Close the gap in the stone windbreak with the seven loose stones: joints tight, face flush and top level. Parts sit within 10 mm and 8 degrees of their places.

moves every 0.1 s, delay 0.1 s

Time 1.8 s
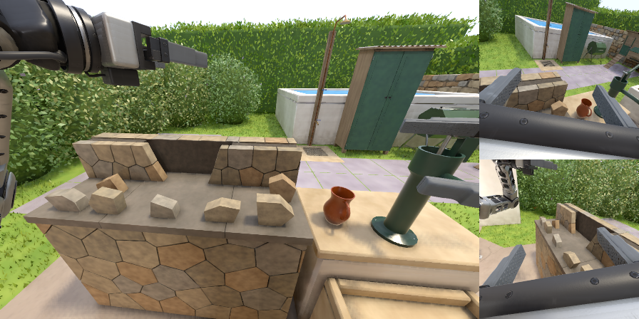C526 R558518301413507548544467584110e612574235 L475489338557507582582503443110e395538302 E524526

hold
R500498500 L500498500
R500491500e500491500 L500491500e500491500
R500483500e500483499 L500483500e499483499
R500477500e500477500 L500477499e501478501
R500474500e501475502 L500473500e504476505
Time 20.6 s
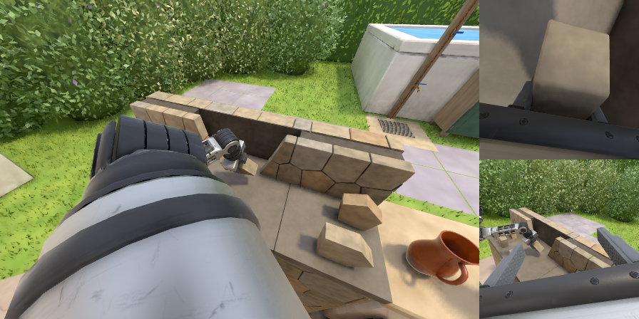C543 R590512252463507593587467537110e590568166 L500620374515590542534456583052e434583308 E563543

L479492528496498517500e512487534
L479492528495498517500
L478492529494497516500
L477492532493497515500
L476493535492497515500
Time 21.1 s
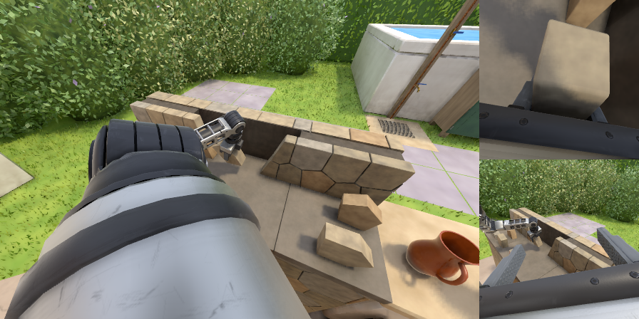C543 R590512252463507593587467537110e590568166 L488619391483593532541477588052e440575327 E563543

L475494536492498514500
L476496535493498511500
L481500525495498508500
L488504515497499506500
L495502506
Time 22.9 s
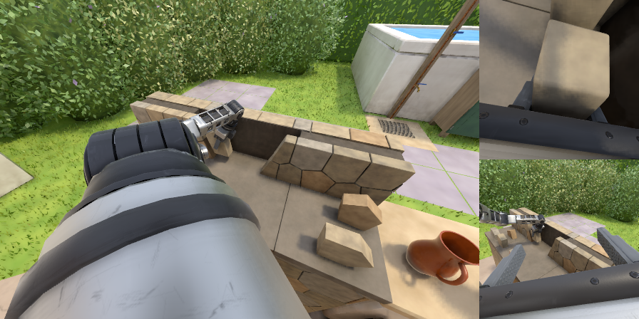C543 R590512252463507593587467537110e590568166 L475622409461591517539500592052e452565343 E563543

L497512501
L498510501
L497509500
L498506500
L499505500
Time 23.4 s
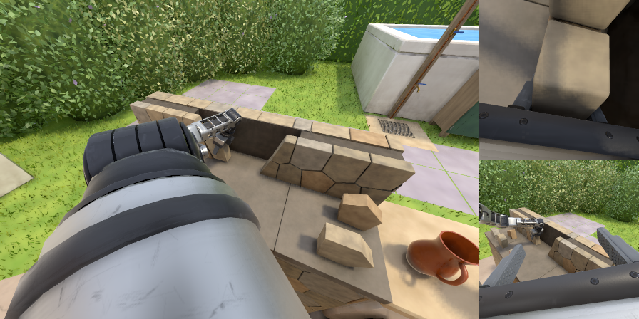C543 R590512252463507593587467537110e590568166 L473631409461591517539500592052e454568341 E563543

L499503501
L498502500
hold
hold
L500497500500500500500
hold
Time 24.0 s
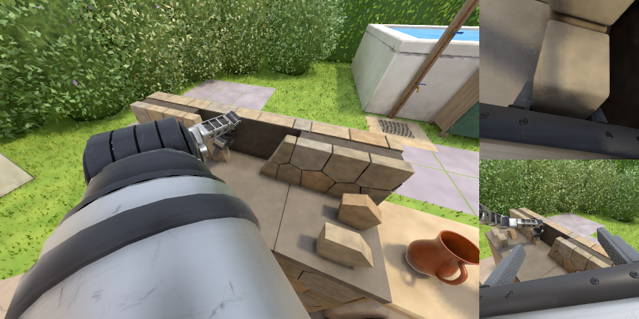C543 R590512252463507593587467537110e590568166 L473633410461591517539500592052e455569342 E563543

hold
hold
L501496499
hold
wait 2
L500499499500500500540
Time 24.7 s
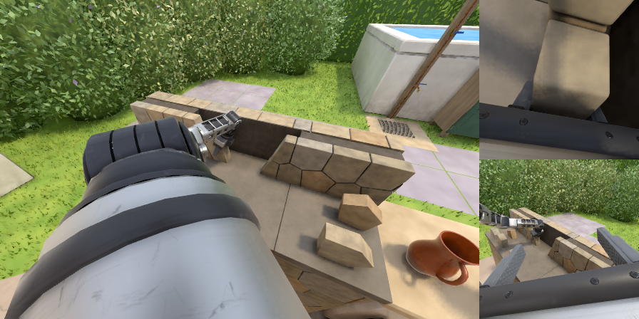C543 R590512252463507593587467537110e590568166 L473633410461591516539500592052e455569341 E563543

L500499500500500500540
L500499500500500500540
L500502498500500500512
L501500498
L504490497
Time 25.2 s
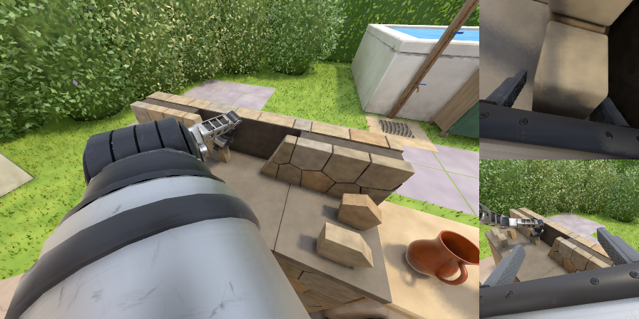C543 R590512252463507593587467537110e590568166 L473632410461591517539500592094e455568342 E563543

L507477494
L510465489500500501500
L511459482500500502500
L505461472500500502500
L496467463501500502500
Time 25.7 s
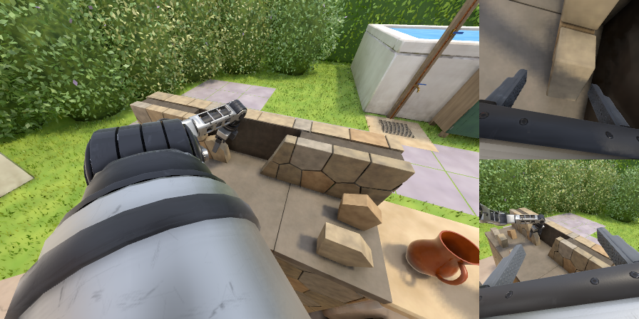C543 R590512252463507593587467537110e590568166 L477616403460590518539500592094e450564342 E563543

L486476458501500503500
L478485457500500503500e465492480
L467491462500500504500e461484478
L459493469501500505500e463488473
L452496478501499505500e467497466
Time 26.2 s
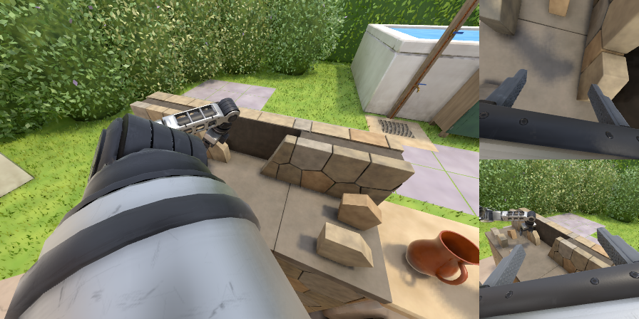C543 R590512252463507593587467537110e590568166 L466606382455587520540499591094e432559333 E563543

L448498486501499505500e473504462
L447500492502500505500e477503463
L447501496502500506500e480500466
L446501499502500506500e487507466
L446501500503500505500e494517464
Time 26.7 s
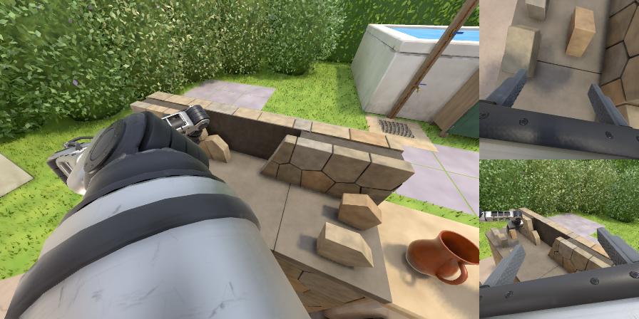C543 R590512252463507593587467537110e590568166 L438605377447582523540500592094e418560314 E563543

L446502500503500505500e500522465
L447502501502500505500e504522469
L447503501502500505500e507521474
L447504501502500504500e507517479
L448506501502500503500e507514485
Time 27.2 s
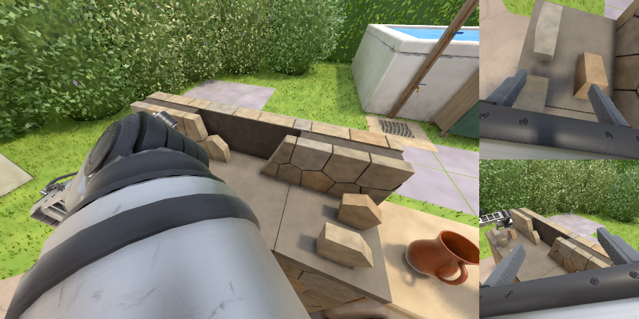C543 R590512252463507593587467537110e590568166 L408606377441576526540500592094e417570296 E563543

L450509502501500503500e503506490
L454514504501500503500e499500496
L460517505
L472518505501500501500
L485516505501500501500
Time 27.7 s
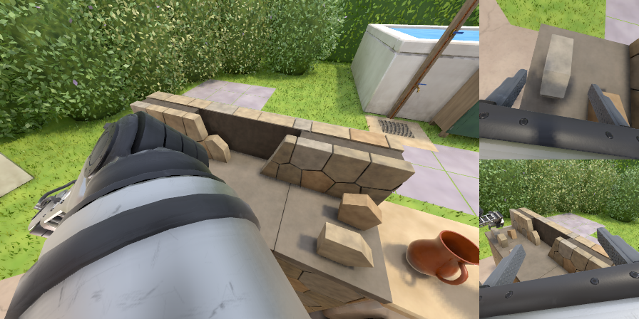C543 R590512252463507593587467537110e590568166 L383613378438573527540501592094e419573291 E563543

L495510504
hold
hold
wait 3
L500501501
hold
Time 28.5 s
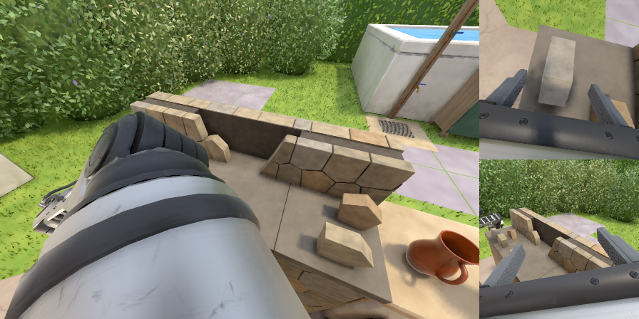C543 R590512252463507593587467537110e590568166 L380617379437573527540500592094e419573292 E563543

hold
hold
L496508501
L490518503
L486526505
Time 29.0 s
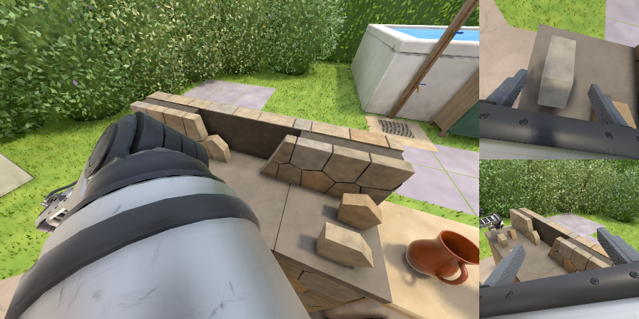C543 R590512252463507593587467537110e590568167 L379619380437573527540500592094e419573293 E563543

L484530507
L484529507
L486526506
L490519504
L493513503
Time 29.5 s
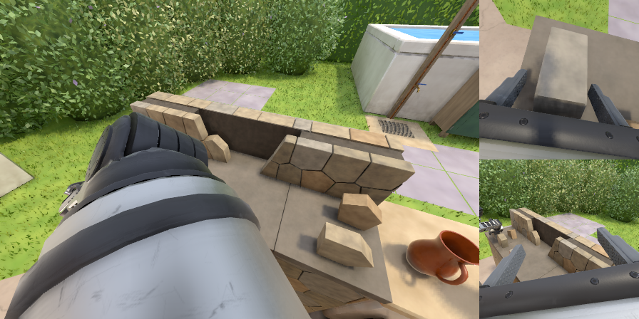C543 R590512252463507593587467537110e590568166 L371634383437573527540500592094e422575300 E563543

L497507502501500500500
hold
hold
L499499500500500500460
L499500500500500500460
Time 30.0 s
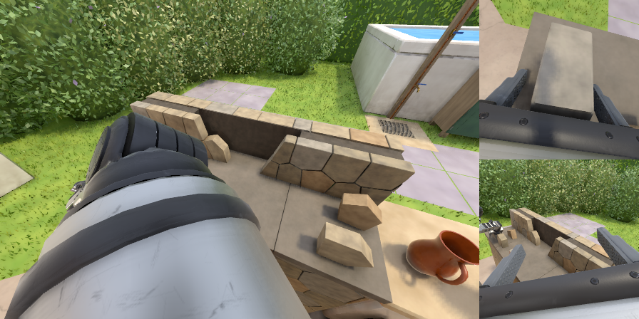C543 R590512252463507593587467537110e590568166 L370637384437573528540500592093e424576302 E563543

L500500500500500500460
L500500500500500500482
L501500500500500500500
hold
hold
hold
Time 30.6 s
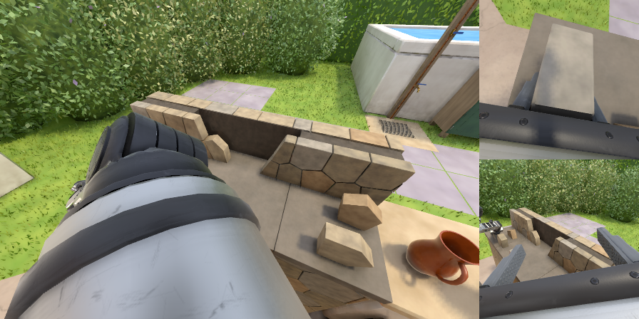C543 R590512252463507593587467537110e590568166 L370637384437573527540500592052e424576303 E563543

L501488500501501499500
L502475501502501498500
L502456503503502497500e488489486
L506443503505503495500e487487484
L514441503506505494500e491492484
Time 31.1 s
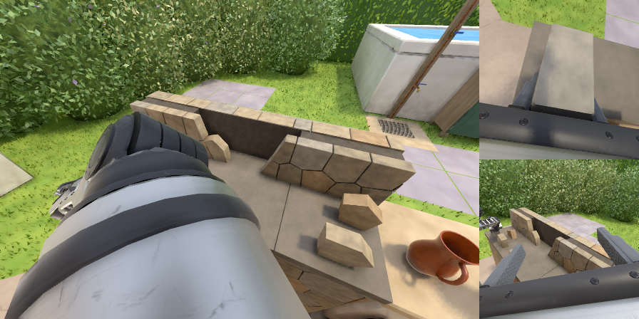C543 R590511252463507593587467537110e591568166 L371626383441575530541496591052e421573298 E563543

L523445504506505494500e497499488
L534454505506505493500e500502491
L543462506507505491500
L550473506507506489500
L555481506506506488500
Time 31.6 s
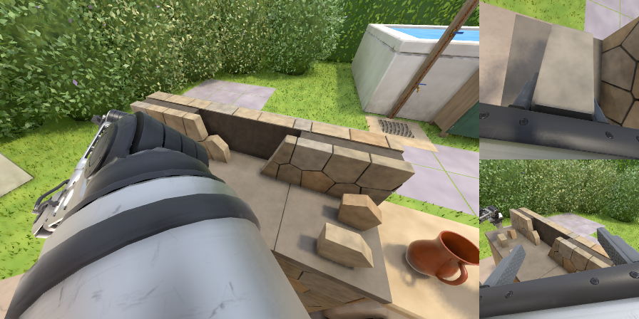C543 R590512252463507593587467537110e590568166 L388604385457580543547480586052e419573291 E563543

L558487506506506487500
L559490506506506486500
L559491505505506485500e513515505
L558490505503505485500
L558490505501504485500
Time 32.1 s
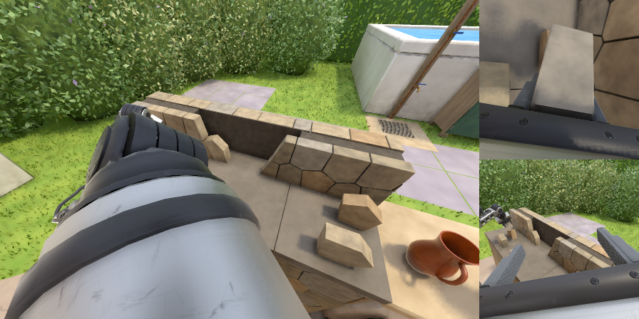C543 R590512252463507593587467537110e590568166 L419601388484584552547460578052e424579291 E563543

L559490504500504485500e507505513
L559491503498504485500e508504516
L558491502496503485500e511504521
L558491502493503486500
L558492501491503487500
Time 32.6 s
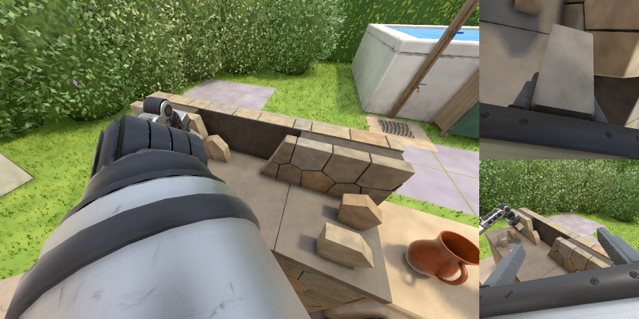C543 R590512252463507593587467537110e590568166 L450599390511587547539452579052e429582299 E563543

L557492501490502489500
L556492500488502490500
L556491500487502491500
L555492500486502493500
L554493499486503494500
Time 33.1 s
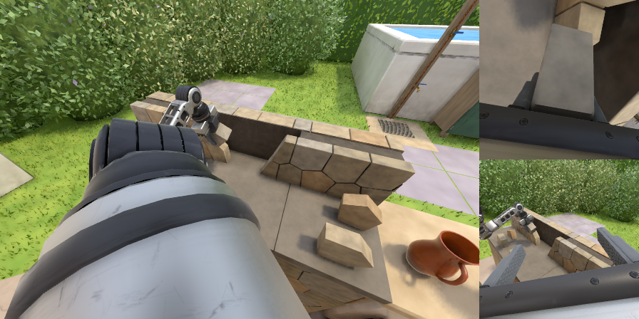C543 R590512252463507593587467537110e590568166 L481598390529592525534465587052e438581316 E563543

L554494499487503495500e516483534
L554499499487502496500e513480532
L552506499488502496500e519485527
L546516498489502497500
L540525498490502497500
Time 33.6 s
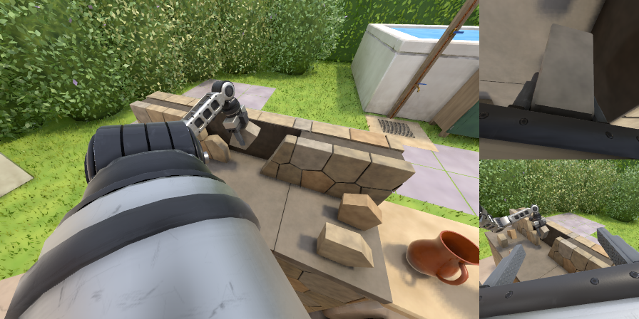C543 R590512252463507593587467537110e590568166 L510601390537593500537486592052e448574334 E563543

L529534497491501497500
L518537497492501498500
L509531497494501499500
L505521497497501499500
L502509498499501499500
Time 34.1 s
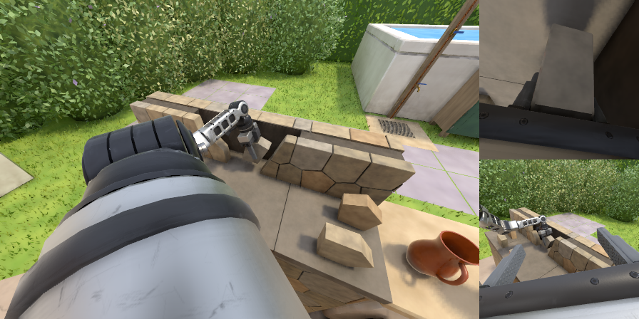C543 R590512252463507593587467537110e590568166 L522621388538591485538499592052e460576337 E563543

hold
hold
hold
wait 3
L499494499
hold
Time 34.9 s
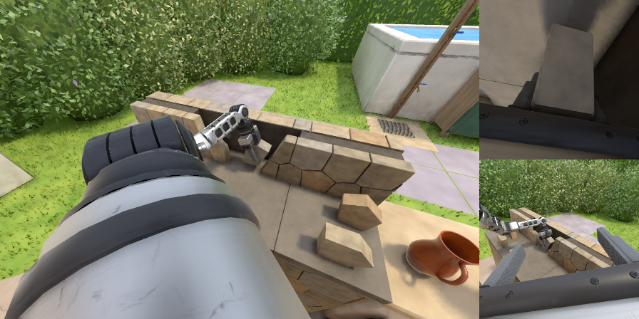C543 R590512252463507593587467537110e590568166 L522623388539591484539500592052e461577337 E563543

hold
hold
L500504500
L501510500
L502513499
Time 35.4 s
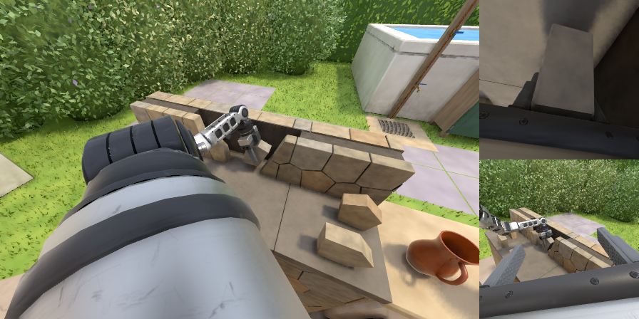C543 R590512252463507593587467537110e590568166 L522625388539591484539500592052e461577337 E563543

L502512499500499500500
L502511498
L502510498
L502507499
L501505499
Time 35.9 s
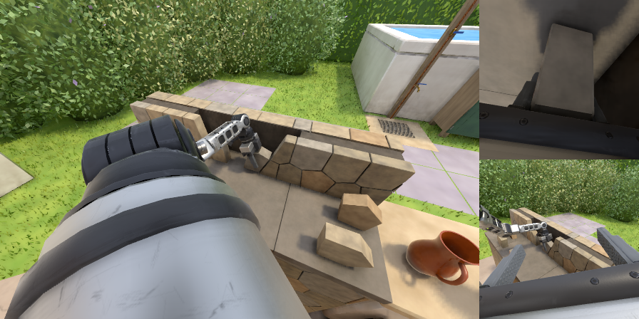C543 R590512252463507593587467537110e590568166 L524633387539591484539500592052e463579336 E563543

L501502500
L500501500
L500501500500500499500
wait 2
L499497500500500500500
hold
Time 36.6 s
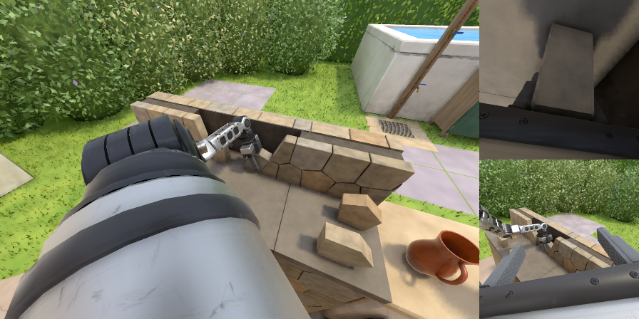C543 R590512252463507593587467537110e590568166 L524634388538591484538500592052e464580336 E563543

hold
hold
L499496500
hold
hold
L500496500
L499496500
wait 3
L500499499500500500540
L500499499500500500540
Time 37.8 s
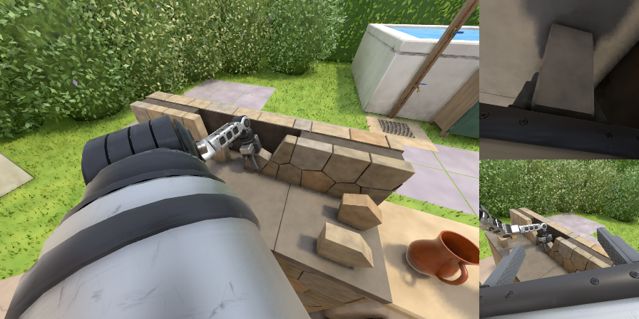C543 R590512252463507593587467537110e590568166 L524634387538591484539500592052e464580336 E563543

L500499500500500500540
L499502499500500500512
L499501499
L498489500
L495475501500501499500
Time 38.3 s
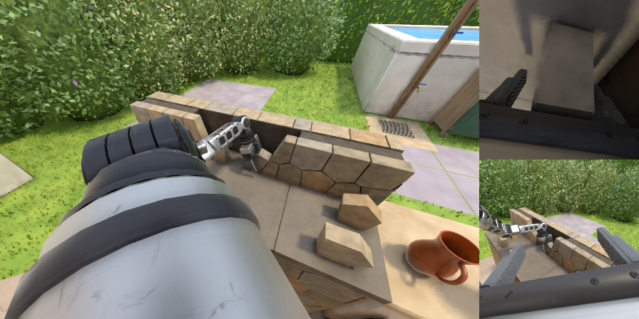C543 R590512252463507593587467537110e590568166 L524634388539591484539500592094e464580336 E563543

L490462498
L486454492
L483456480
L481464468
L482474458
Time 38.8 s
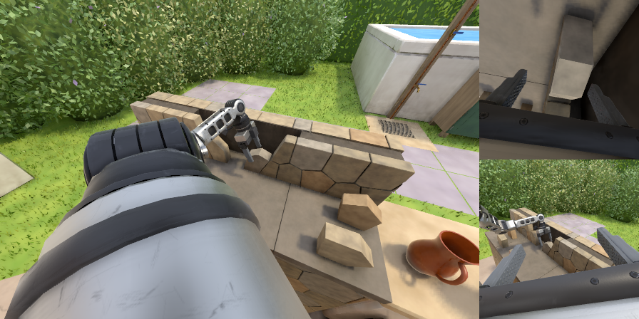C543 R590512252463507593587467537110e590568166 L518614384539591484539499592094e454576335 E563543

L487482452500501501500
L502486452e481501485
L520486455499501501500e492497497
L534487462499502502500e509498509
L543488470
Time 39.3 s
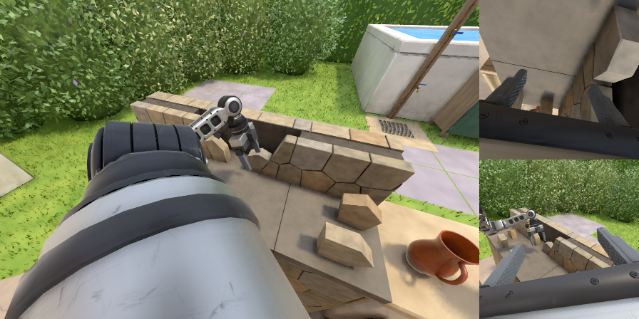C543 R590512252463507593587467537110e590568167 L517603360538591485540498592094e442577327 E563543

L548489476500501502500
L550490479501502502500
L551490481501502502500e545497522
L551490482500502501500
L552489481501502501500e551494516
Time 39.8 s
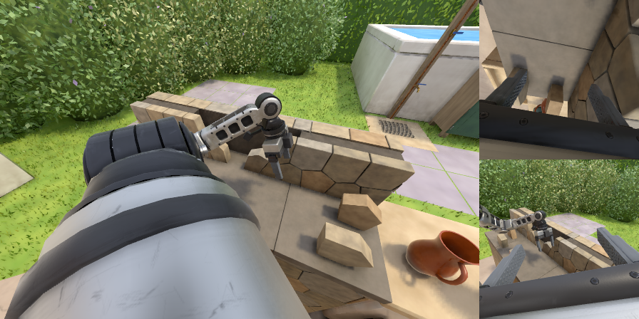C543 R590512252463507593587467537110e590568166 L542597346533593485543499590094e460575339 E563543

L552489481501502502500e554493512
L551490482501502502500e556493506
L551490481501502502500e555490502
L551489482501501502500
L552490482501501502500
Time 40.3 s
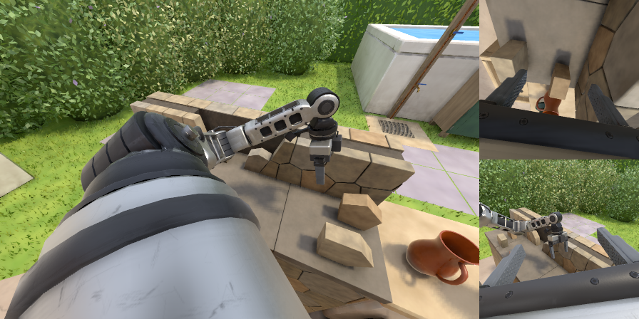C543 R590512252463507593587467537110e590568166 L569591336529595486547499588094e489571344 E563543

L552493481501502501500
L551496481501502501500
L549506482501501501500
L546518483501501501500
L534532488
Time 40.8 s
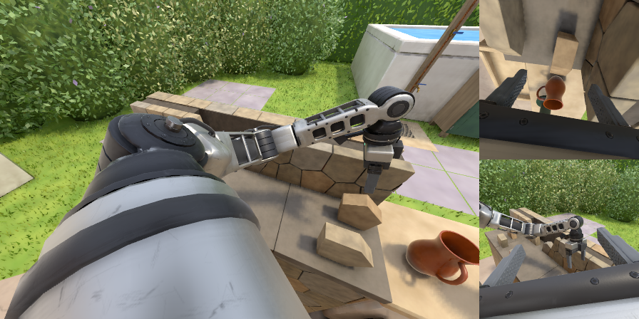C543 R590512252463507593587467537110e590568166 L597589326524596486549500587094e518566335 E563543

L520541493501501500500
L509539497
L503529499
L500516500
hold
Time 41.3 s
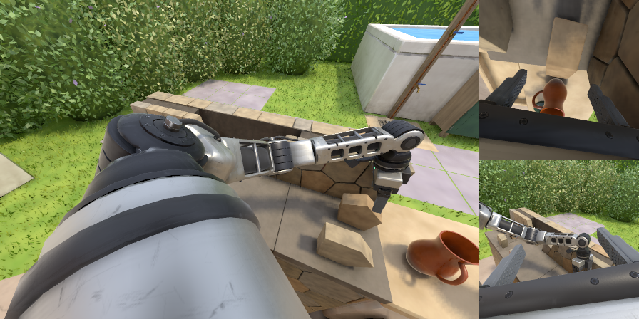C543 R590512252463507593587467537110e590568166 L607607322523596487550500586094e524568328 E563543

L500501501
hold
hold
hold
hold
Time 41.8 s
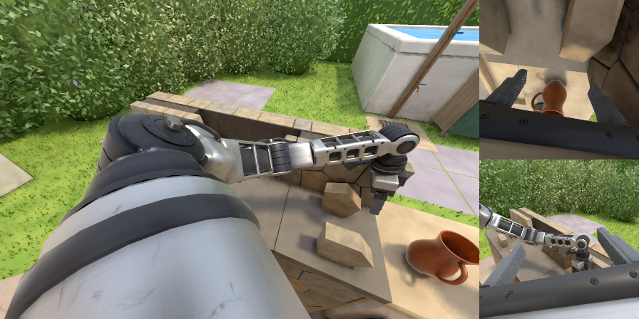C543 R590512252463507593587467537110e590568166 L607608322523596487550500586094e523569327 E563543

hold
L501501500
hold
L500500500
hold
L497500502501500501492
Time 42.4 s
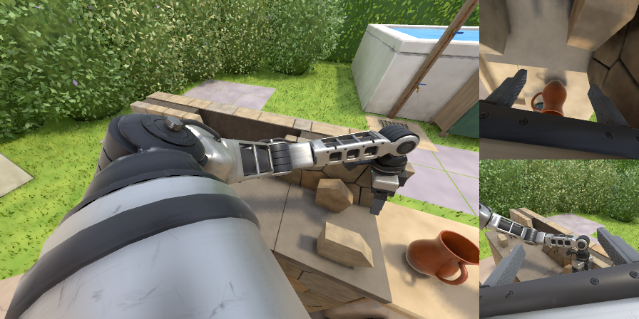C543 R590512252463507593587467537110e590568166 L607608322523596487550500586094e524569327 E563543

L493502506502500504500
L490503510504500507500
L488503511506501510500
L487504510507501512500
L488505509507500513500
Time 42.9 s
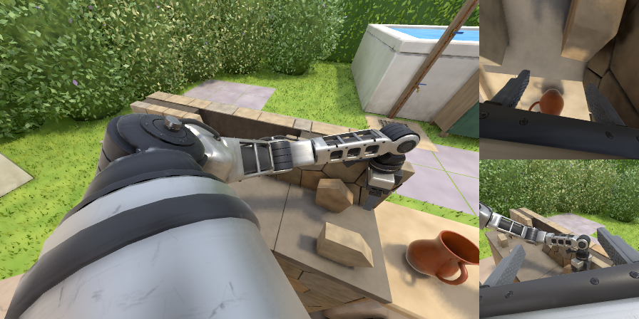C543 R590512252463507593587467537110e590568166 L603609326514599493551499586086e524567328 E563543

L488505510507500513500
L488504511507501511500
L488504510506501509500
L490504509504500507500
L493503506502500505500
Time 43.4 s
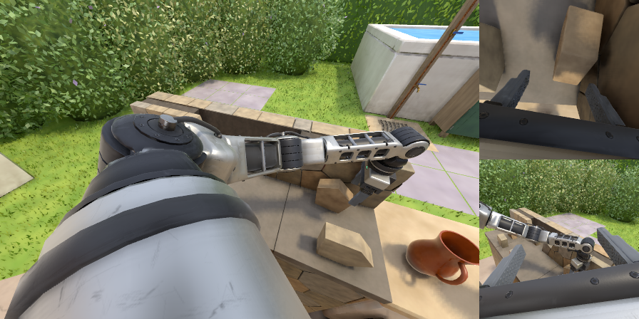C543 R590512252463507593587467537110e590568166 L597612332492600505552500586086e529563326 E563543

hold
L499500500
hold
hold
L500504501
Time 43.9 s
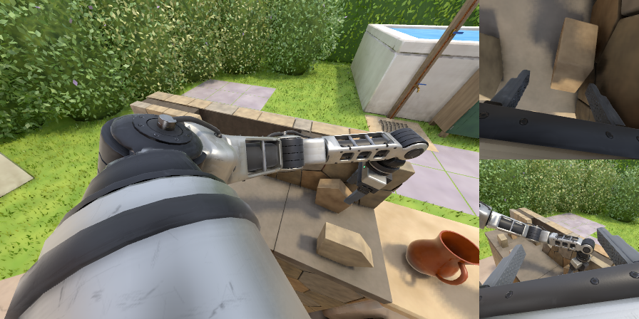C543 R590512252463507593587467537110e590568166 L595612333488599507552500586086e529563326 E563543

L500508502
L500510501
L499510500
L498511501
L499511501
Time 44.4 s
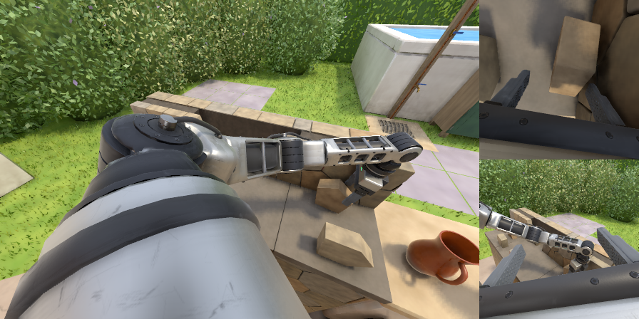C543 R590512252463507593587467537110e590568166 L594616334488599507552500586086e529564326 E563543

L499511501
L499512500
L498513501
L498513501
L499513501
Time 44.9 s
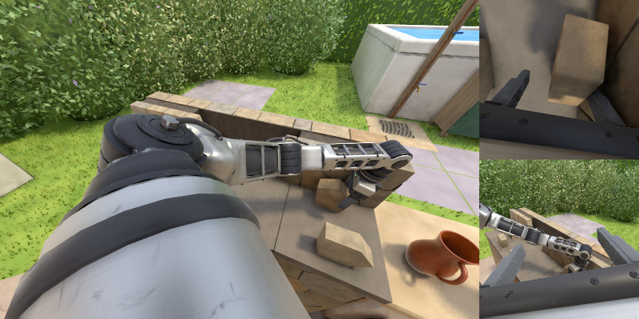C543 R590512252463507593587467537110e590568166 L594623334488599507552500586086e528566325 E563543

L499513501501500499500
L498514501
L498513501
L499512501
L499510501
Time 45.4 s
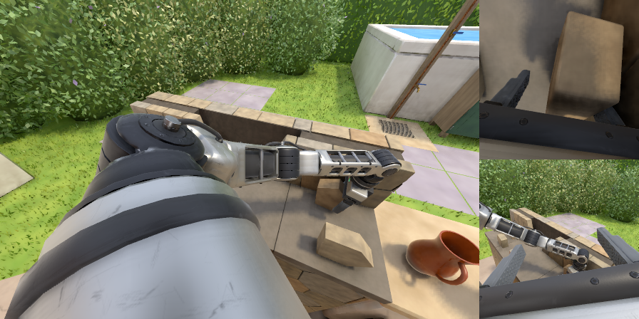C543 R590512252463507593587467537110e590568166 L593630335488599508552499586086e528568323 E563543

hold
L500501500
L500500500500500500460
L500500500500499500460
L500500500500499500460
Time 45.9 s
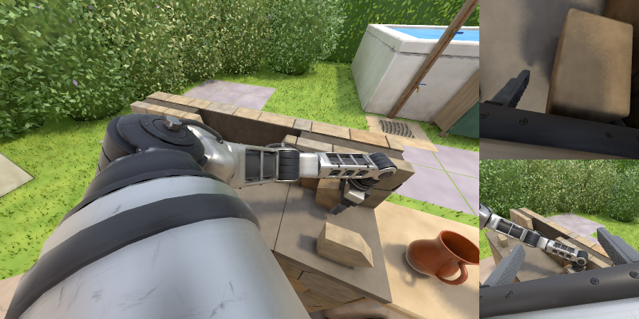C543 R590512252463507593587467537110e590568166 L592633335489599508552499586081e528569323 E563543

L499500499500500500483
hold
hold
L497489495500499500500
L493477492500496500500
L484464495502491498500
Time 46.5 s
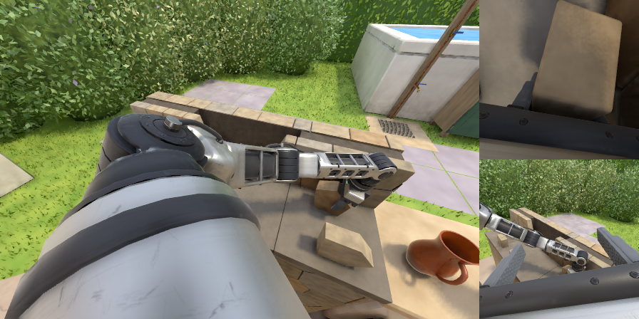C543 R590512252463507593587468537110e590568166 L591633334488599507551500586053e526570323 E563543

L473460501503486497500
L465464508503483497500
L463473513503482497500e464503522
L464481515503482497500e465502519
L467486515503482497500e467502515
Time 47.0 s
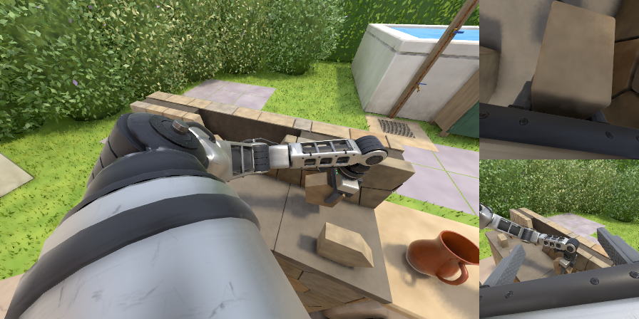C543 R590512252463507593587467537110e590568166 L577618335493599509527493596052e509573334 E563543

L470488514503482497500e470496516
L473490513502482497500e471493515
L475491513502482497500e473495511
L476491512502482498500e475497507
L477491511502482498500e476498505
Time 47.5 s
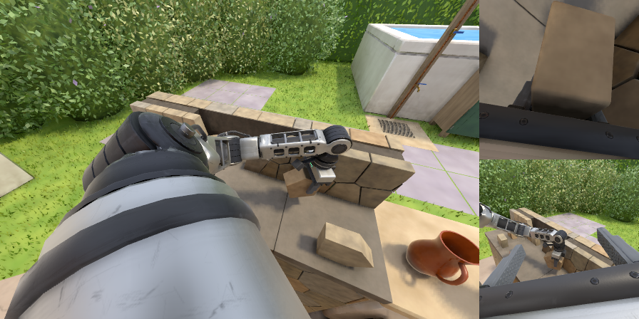C543 R590512252463507593587467537110e590568166 L560615343497599511492489599052e491573342 E563543

L478492510501482497500e477497505
L479493509501482497500e477497504
L480493509501483497500e478497503
L481493508500483497500e479496502
L481493508500482497500e480495502
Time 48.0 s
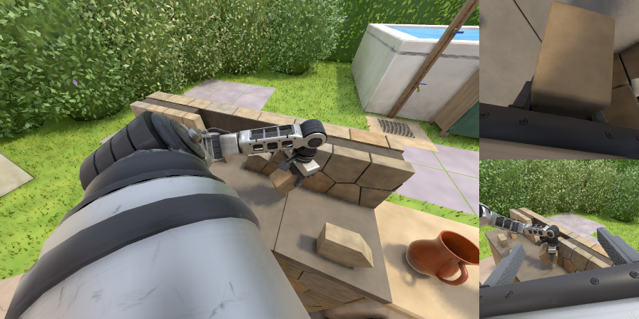C543 R590512252463507593587467537110e590568166 L549613349500599513458489590052e477572344 E563543

L481493508500482497500e480495502
L481493508499482497500e480495501
L482493507499482497500e481494501
L482493507499483497500e482493500
L482493507499483498500e482493500
